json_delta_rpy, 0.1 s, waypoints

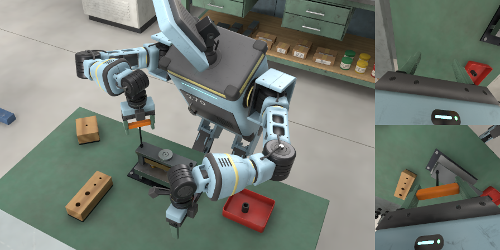R 419 -86 242, 0 -1 -100, -82 57 -1, 83. L 615 256 184, 0 0 -100, -99 -17 0, 78. Base. Camera 1128 655 1212, -58 -43 -69, -60 80 0

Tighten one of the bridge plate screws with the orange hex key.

{"right": {"position": {"x": 0.5, "y": -0.4, "z": -6.6}, "rotation": {"roll": 0.1, "pitch": -0.1, "yaw": 0.6}, "grip": 0.67}, "left": {"position": {"x": -0.6, "y": 0.2, "z": 0.1}, "rotation": {"roll": 0.0, "pitch": 0.1, "yaw": 0.9}}, "base": {"forward": 0.0, "left": 0.2, "turn_left": 0.0}}
